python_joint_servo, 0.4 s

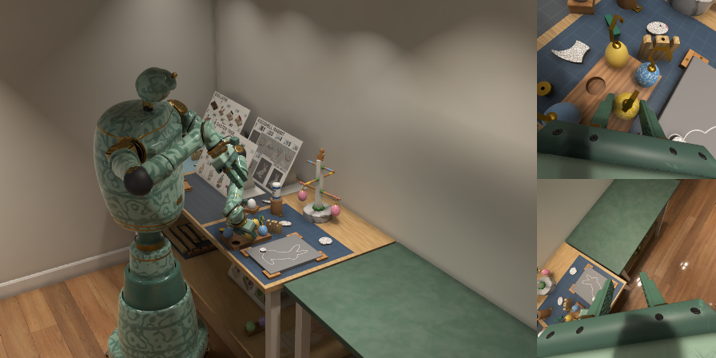R joints 108 59 -80 123 109 -107 98, 486 -254 468, 61 -1 -80, -2 -100 -1, 46. L joints 66 5 -109 77 92 -121 16, 410 109 41, 18 57 -81, 94 -35 -4, 43. Torso joints 403. Base. Camera 1007 -2051 1368, -21 88 -43, 97 23 0
right.servo_j([1.889, 1.034, -1.391, 2.142, 1.899, -1.873, 1.710])
right.gripper.move(0.046)
left.servo_j([1.144, 0.087, -1.911, 1.346, 1.601, -2.120, 0.283])
left.gripper.move(0.043)
torso.move(0.403)
base.move(0.000, 0.000, 0.000)

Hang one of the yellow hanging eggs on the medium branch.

left.servo_j([1.159, 0.094, -1.908, 1.369, 1.624, -2.136, 0.296])
left.gripper.move(0.040)
